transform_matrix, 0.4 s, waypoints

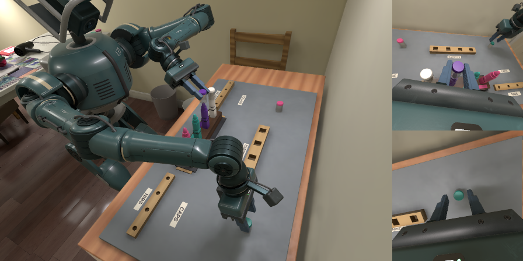R 699 -252 75, 25 0 -97, 0 -100 0, 43. L 459 36 197, 82 -20 -54, -24 -97 -1, 25. Base. Camera 752 -512 604, -39 63 -67, 89 43 -11
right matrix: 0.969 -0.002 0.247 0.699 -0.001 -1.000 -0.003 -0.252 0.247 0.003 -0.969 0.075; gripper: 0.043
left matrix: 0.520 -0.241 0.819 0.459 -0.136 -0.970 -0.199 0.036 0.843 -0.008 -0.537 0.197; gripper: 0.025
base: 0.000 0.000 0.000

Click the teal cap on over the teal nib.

right matrix: 0.969 -0.003 0.248 0.698 -0.002 -1.000 -0.004 -0.252 0.248 0.003 -0.969 0.059; gripper: 0.038
left matrix: 0.520 -0.241 0.819 0.459 -0.136 -0.970 -0.199 0.035 0.843 -0.008 -0.538 0.184; gripper: 0.013
